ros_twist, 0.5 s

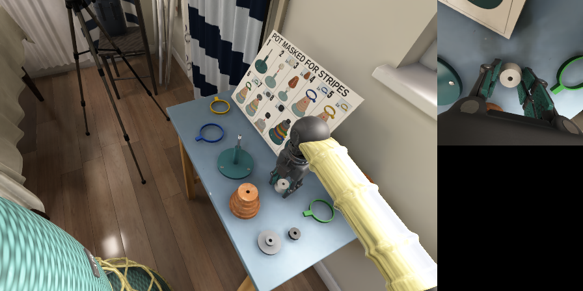R 713 -80 782, -1 0 -100, -3 -100 0, 44. Camera 314 -225 1413, 41 47 -78, 79 -61 4

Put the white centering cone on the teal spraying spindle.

twist: {linear: {x: 0.001, y: 0.001, z: 0.038}, angular: {x: 0.00, y: 0.00, z: 0.00}}
gripper: {position: 0.034}
